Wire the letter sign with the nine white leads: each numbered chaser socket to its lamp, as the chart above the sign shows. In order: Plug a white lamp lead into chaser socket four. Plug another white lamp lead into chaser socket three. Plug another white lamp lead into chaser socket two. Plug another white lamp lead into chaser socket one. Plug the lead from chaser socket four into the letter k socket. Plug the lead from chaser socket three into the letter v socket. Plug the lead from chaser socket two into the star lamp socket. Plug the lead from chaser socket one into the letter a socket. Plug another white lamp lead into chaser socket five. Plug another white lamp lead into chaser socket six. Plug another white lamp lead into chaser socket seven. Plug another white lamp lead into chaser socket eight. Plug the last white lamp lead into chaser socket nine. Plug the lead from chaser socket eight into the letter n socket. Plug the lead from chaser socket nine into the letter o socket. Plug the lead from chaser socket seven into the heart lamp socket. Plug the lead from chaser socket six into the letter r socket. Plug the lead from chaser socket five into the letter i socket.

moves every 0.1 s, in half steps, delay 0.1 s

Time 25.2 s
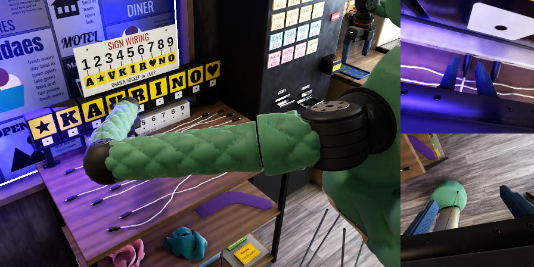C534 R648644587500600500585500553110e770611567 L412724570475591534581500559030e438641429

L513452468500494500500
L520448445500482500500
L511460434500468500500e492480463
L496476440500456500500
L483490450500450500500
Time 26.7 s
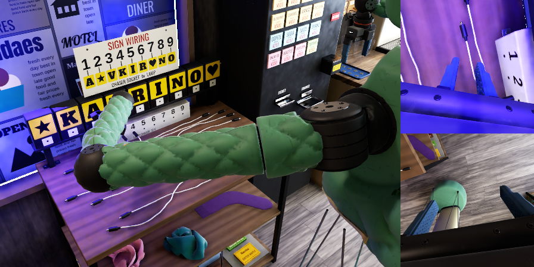C534 R647644587500600500585500553110e770611567 L399713538459591491478500598030e436638419

L458506488500452500500
L463504491500458500500
L473506495500470500500
L483500497500482503500
L494498497
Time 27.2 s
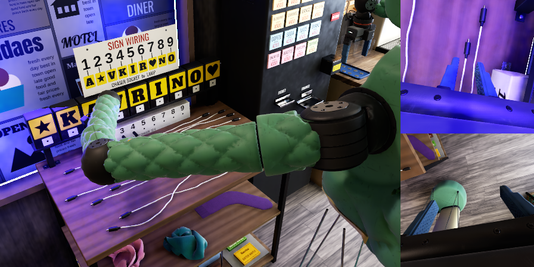C534 R647644587500600500585500553110e770611567 L389715536466591476444500583030e438640427

hold
hold
hold
L492516491
L485534484500498500495
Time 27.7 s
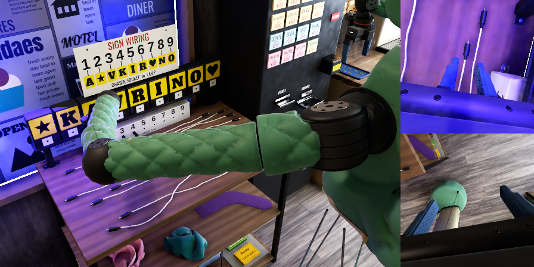C534 R648644587500600500585500553110e770611566 L389716536465591476443500582030e438640428

L481548477
L479550478
L482544481
L490534487e505514520
L496520493
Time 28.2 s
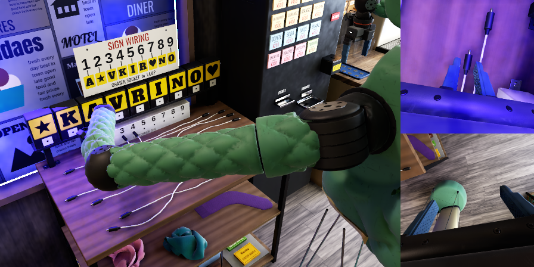C534 R647644587500600500585500553110e770611567 L384728531465590475442500581025e439645428

L500510497501498499475
L501504499
L501502499500500500500
hold
hold
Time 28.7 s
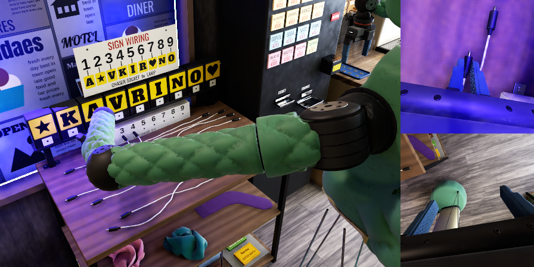C534 R648644587500600500585500553110e770610567 L383731531466591475441500581013e439646428

hold
L506480492
L512456486500502500500
L520436483500514500500
L533432485500530500500
L535448494500542500500e491474464
